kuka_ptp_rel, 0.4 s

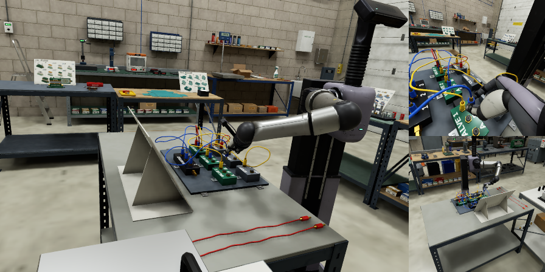R joints 93 5 -71 112 38 -60 146, 84 -490 135, -46 -46 -76, -71 71 0, 3, tips 13 27 104, 13 48 105, 6 38 53, -8 37 47. Torso joints 830. Base. Camera 1104 -745 503, -95 15 -29, 13 99 8

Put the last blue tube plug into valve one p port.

PTP_REL {A1 -1.47, A2 0.34, A3 1.85, A4 -0.85, A5 1.28, A6 1.01, A7 1.53}
GRIP(0.0)
SET_thumb({thumb_x -0.2, thumb_y -7.7, thumb_z 2.9})
SET_index({index_x -1.0, index_y 7.9, index_z 3.1})
SET_ring({ring_x 0.0, ring_y -1.0, ring_z 1.1})
